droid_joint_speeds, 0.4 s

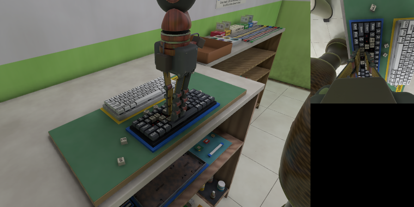R joints -44 13 38 101 0 28 -56, 377 338 70, 0 0 -100, 98 17 0, 17. Torso joints 257. Camera 45 595 364, 72 -43 -54, -53 -85 -3

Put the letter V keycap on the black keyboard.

[0.00, -0.02, -0.01, 0.01, 0.00, 0.02, 0.00, 1.00, 0.000]
